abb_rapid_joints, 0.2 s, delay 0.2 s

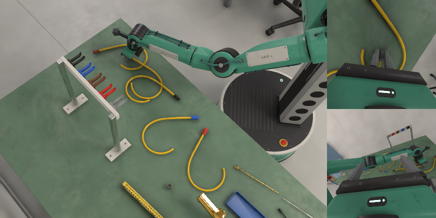R joints 15 14 -9 140 -112 70 -2, 452 -49 1193, 38 92 -10, 87 -40 -28, 110. L joints 56 3 -48 35 41 -63 -2, 810 98 795, 27 -13 -95, -42 -91 0, 15. Torso joints 720. Camera 613 1004 2167, 0 -43 -90, -99 -12 5
T_ROB_R: MoveAbsJ [14.9,14.3,-9.2,139.7,-111.9,69.8,-1.8], vmax, fine, tool0;
T_ROB_R: g_MoveTo 110.0;
T_ROB_L: MoveAbsJ [56.2,2.7,-48.0,34.6,40.8,-63.5,-2.1], vmax, fine, tool0;
T_ROB_L: g_MoveTo 14.8;
Set_torso [719.9];

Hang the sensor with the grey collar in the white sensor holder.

T_ROB_L: MoveAbsJ [55.9,3.4,-48.0,36.6,40.7,-64.5,-1.1], vmax, fine, tool0;
T_ROB_L: g_MoveTo 0.0;
